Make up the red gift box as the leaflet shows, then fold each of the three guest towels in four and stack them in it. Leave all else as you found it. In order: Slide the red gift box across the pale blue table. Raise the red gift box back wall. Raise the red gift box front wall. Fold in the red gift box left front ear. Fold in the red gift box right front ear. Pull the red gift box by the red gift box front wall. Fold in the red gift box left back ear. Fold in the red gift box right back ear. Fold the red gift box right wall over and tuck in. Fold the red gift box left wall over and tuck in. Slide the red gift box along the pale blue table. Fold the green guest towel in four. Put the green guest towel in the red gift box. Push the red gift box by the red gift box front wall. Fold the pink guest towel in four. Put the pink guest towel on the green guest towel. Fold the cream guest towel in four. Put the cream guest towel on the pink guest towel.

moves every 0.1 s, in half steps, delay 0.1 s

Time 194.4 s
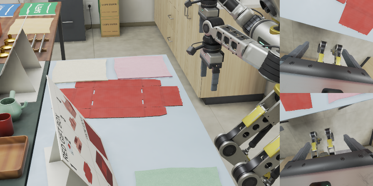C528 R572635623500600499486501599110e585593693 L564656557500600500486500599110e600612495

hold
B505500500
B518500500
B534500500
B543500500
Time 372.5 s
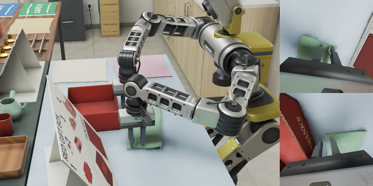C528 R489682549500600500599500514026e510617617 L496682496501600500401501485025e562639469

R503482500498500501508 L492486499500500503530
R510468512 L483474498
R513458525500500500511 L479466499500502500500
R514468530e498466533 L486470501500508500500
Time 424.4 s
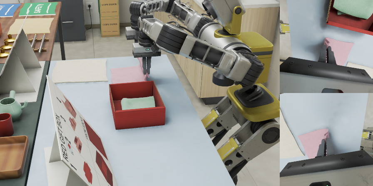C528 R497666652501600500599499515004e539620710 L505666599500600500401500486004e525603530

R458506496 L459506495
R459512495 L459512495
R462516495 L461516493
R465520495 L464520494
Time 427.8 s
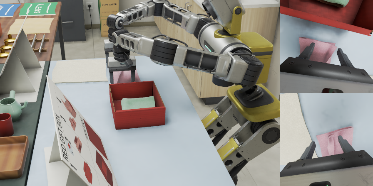C528 R474679649501600500599499515075e525621700 L482680596500600500401500485075e520615535

R507470505501502504460e511484507
R518476506499502508460
R529492510499500511460
R532502510497500515475
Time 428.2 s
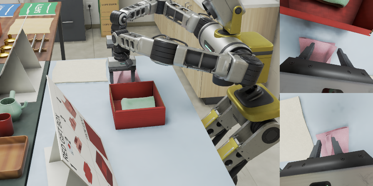C528 R479675651493600500599507514010e530620703 L482680596500600500401500485075e520615535

R526506507497500515500
R517516504498500510500
R506524501
R500526500
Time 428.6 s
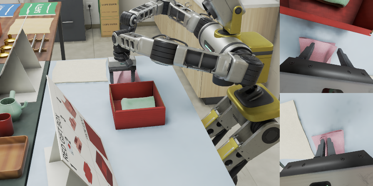C528 R482678651487599498598513514009e535622708 L482680596500600500401500485075e520615535

R500522500
R500514500
hold
hold
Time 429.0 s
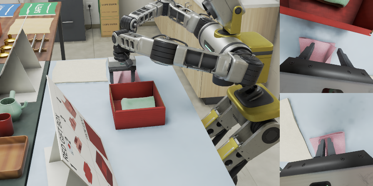C528 R482682651487599498598513514009e534623708 L482680596500600500401500485075e520615535

hold
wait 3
R500504500
R498510501
R500512500
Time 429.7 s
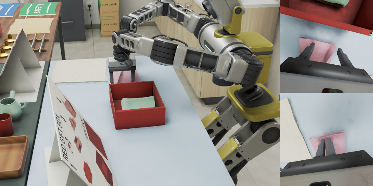C528 R482682651487599498598513514009e534624708 L482680596500600500401500485075e520615535

R500508500
hold
hold
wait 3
R498506501502500496505
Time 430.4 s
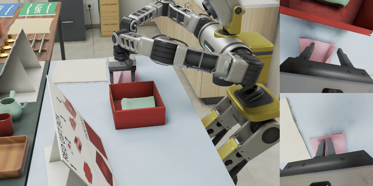C528 R482683651487599498598513514009e534624708 L482680596500600500401500485075e520615535

R496506501502500493511
R494506499501500492500
R494504499501500494506
R493504498501500494500
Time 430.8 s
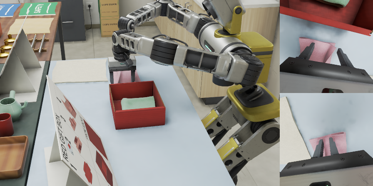C528 R481683651491600499599509514025e532623706 L482680596500600500401500485075e520615535

R493504498501500494507
R493504501
R493504501502500499506
R492506499500500497500
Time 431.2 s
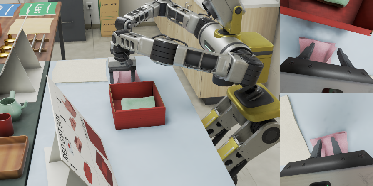C528 R479683651494600500599506514037e530623705 L482679596500600500401500485075e520615535

R493506498500500497507
R493504501
R494504499502500499506
R492504499
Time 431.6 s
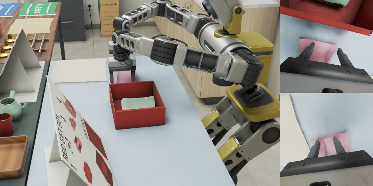C528 R478683651495600500599505514050e529623703 L482680596500600500401500485075e520615535

hold
R496504501
R497504500
hold
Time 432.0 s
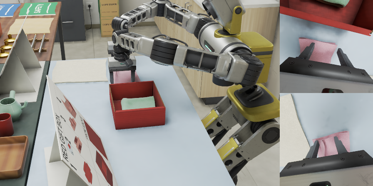C528 R477683650496600500599504514050e528623703 L482680596500600500401500485075e520615535

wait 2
R500498500
R498492501499500498522
R490488498499500496500
R482482497501500494528
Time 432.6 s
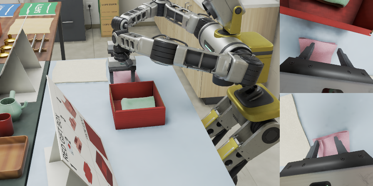C528 R476682651497600500599503514070e527622702 L482680596500600500401500485075e520615535

R482474497502500496500
R486466499e493480488
R492470499
R497480500
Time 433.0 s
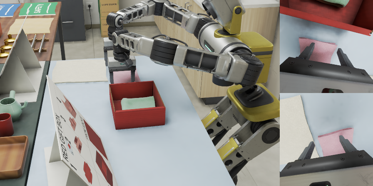C528 R473675650499600500599501514082e525619699 L482679596500600500401500485075e520615535

hold
hold
hold
B499500495
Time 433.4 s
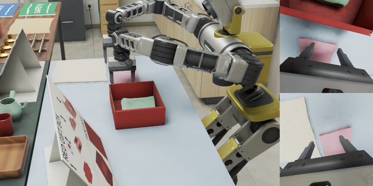C528 R473674650499600501599501514082e525618699 L482680596500600500401500486075e520615535

B499500481
R501500502 L501500502 B500500467
B500500462
B500500471
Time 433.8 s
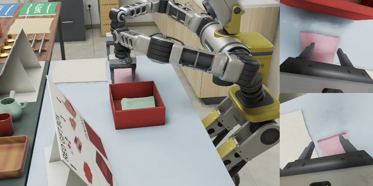C528 R478674660499600501600501506082e534619705 L483680606500600500400500494075e516615542

L500500500
L499500498
R499500498
hold
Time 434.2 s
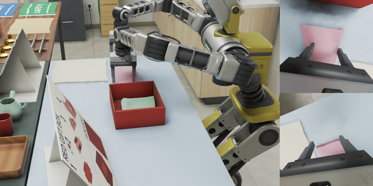C528 R479674662499600501600501504082e537618706 L483680608500600500400500496075e515615544

hold
R494498502500492500500 L500492503500508500496
R490498503500484500504 L502484506500516500491
R484496506500474500500 L503476510500524500500
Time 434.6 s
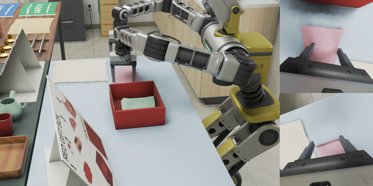C528 R478674663499600500599501512087e536619706 L483677609500600500400500504066e515615544

R477494506500466500506 L501474514500532500500
R475494508500464500500 L501484517500536500500
R475494508500464500503 L503496516500536500500
R475494508500462500500 L503500516500534500500
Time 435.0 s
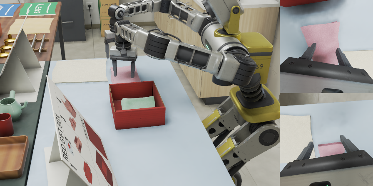C528 R473673664499600500594501535092e534619704 L484674612500600500404500527066e515614547

R475494508500462500500 L500500516500534500497
R476496509500464500500 L500502516500534500500
R475494508500464500505 L500502516500536500497
R475494508500464500500 L503500516500536500500
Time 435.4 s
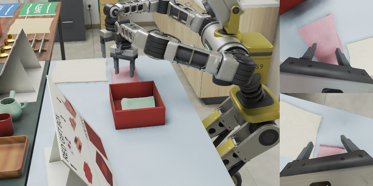C528 R468672666499600500580501560097e531619701 L484675615500600500414500551062e515616550

R475494508500464500500 L503500516500534500500
R475494508500464500500 L503502516500534500500
R475494508500464500505 L500502516500534500500
R475494508500462500500e486494483 L500500516500534500500
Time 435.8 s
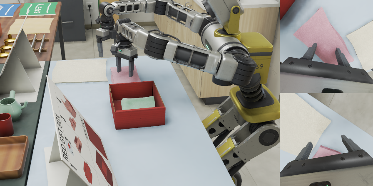C528 R462670668500600500561501579102e528619698 L484675619500600500430500572062e516617554

R476494509500462500500e486494483 L501500517500536500497
R475494508501464502500e486496483 L500500516500536500500
R475496508500464500505 L503500516500534500500
R475494508500464500500 L503500516500534500500
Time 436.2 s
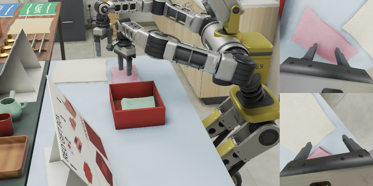C528 R456669670500600499533500594106e525618694 L485675623500600500455500589059e516618557

R476494509500464500500 L500502516500534500500
R476494509500462500500 L500502516500534500500
R476496509500464500504 L501500514500534500497
R481496505501472502500 L503500513500528500500
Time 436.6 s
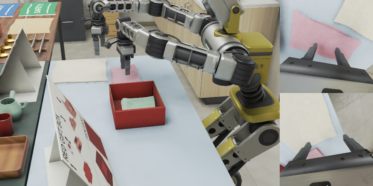C528 R452668672500600499509501600110e521619690 L485675625500600500477500597055e517620561

R485496504501480502500 L500500510500520500500
R491498502500488500500 L499500506500510500500
hold
hold
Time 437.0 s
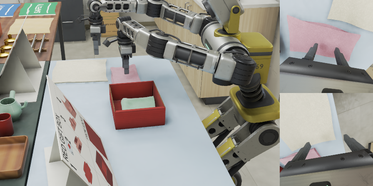C528 R450667672500600500499500600110e520619688 L485675627500600500486500599056e518620563

hold
L497514500
L493526501
L493532501500502500500
L494530502
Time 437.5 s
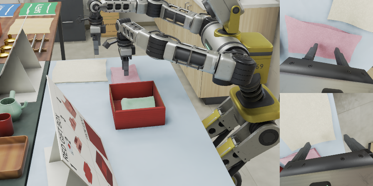C528 R450667672500600500499500600110e520619688 L484679627500600500486500599056e517623563

L496520501
hold
hold
hold
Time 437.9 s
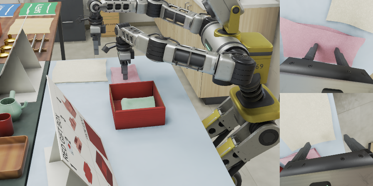C528 R450667672500600500499500600110e520619688 L483682627500600500486500599056e517624564

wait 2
L500502500
L500504500
L500506500
L500506500
L500506500
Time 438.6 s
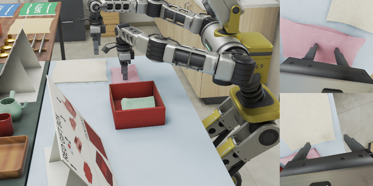C528 R450667672500600500499500600110e520619688 L483683627500600500486500599056e517625564

L500506500
L500506500
L500506500
L500506500
L500506500500500500496
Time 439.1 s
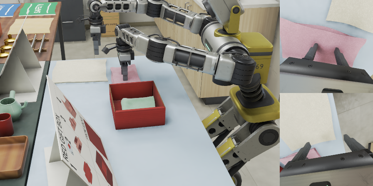C528 R450667672500600500499500600110e520619688 L483683627500600500486500599056e517625564

L500508500
L502508499500500500497
L502506499
L503506500499500498496
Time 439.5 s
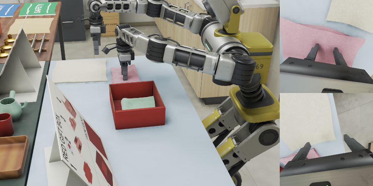C528 R450667672500600500499500600110e520619688 L483683627499600500486500599049e517625563

hold
L503508500500500500497
hold
R500500500 L503506500499500498497
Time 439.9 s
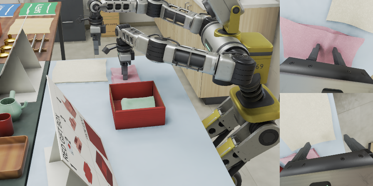C528 R450667672500600500499500600110e520619688 L484683627499600500486500599040e517625563

hold
L503508500500502500496
hold
L503508500500500497497
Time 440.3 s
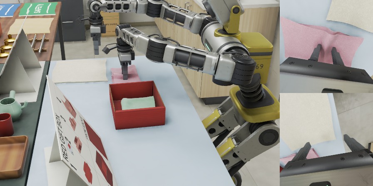C528 R450667672500600500499500600110e520619688 L484683627499600500486500599033e517625563

hold
L503508500500500500496
hold
L503508500499500498497
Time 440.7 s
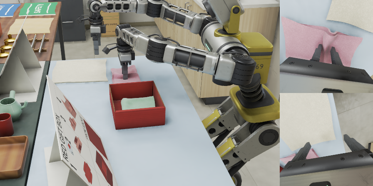C528 R450667672500600500499500600110e520619688 L484683627499600500486500599030e517625563

hold
L503508500499502498496
hold
L503506500500500500497
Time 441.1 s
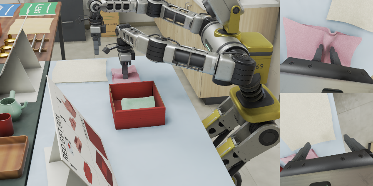C528 R450667672500600500499500600110e520619688 L484683627500600500486500599022e517625563

L503508500
L503508500502500499496
hold
L504508502499500498496
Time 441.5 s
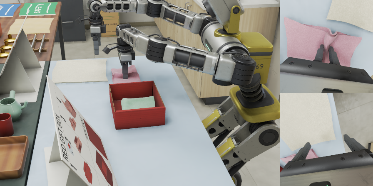C528 R450667672500600500499500600110e520619688 L484683627500600500486500599016e517625563

hold
L503508500500502500497
hold
L501508502500500497496
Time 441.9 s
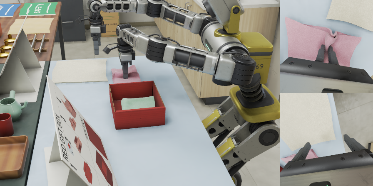C528 R450667672500600500499500600110e520619688 L484683627499600500487500599014e517625563

hold
L503508500500500500497
hold
hold
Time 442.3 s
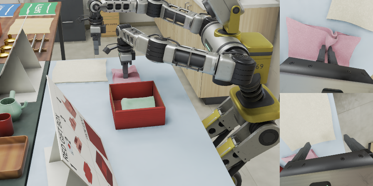C528 R450667672500600500499500600110e520619688 L484683627499600500486500599010e517625563

hold
L504508502499500498497
hold
hold
L503508500
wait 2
L503498500
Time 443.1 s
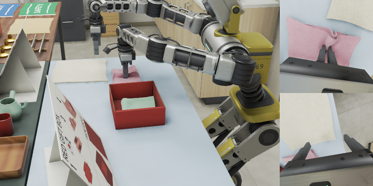C528 R450667672500600500499500600110e520619688 L485683627499600500486500599008e517625563

L503484500
L503468500
L502454499
L500448497
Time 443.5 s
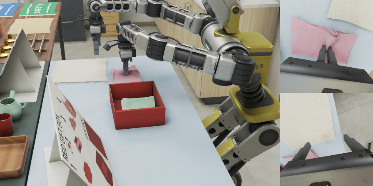C528 R450667672500600500499500600110e520619688 L485676627500600500486500599008e518621563

L499448498
L500448500
L502448499500500497500
L502450493
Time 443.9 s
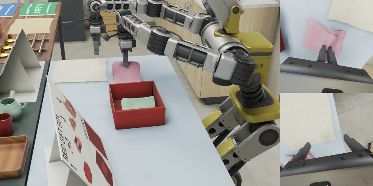C528 R450667672500600500499500600110e520619688 L485664627501600500486500599008e519616564

L502452490
L503454485
L505456478
L507458471
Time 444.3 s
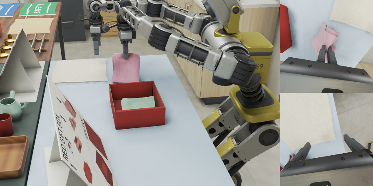C528 R450667672500600500499500600110e520619688 L486654623501600500486500599008e520611561

L507464468
L509472464
L510480458
L509486454
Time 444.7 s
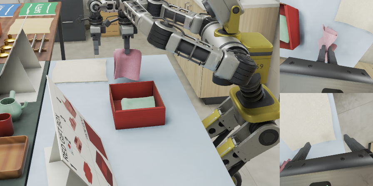C528 R450667672500600500499500600110e520619688 L488648614501600500486500599008e519607552

L509490451
L510492450500500500500
L510494450
L508496460
